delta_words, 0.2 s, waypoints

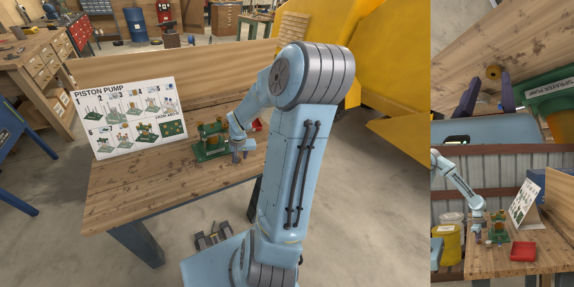R 85 538 483, 0 100 1, -100 0 -9, 38. Base. Camera 573, 0 69 73, 100 0 0

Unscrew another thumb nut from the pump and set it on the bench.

R up 50 tipaway 0 B501500500
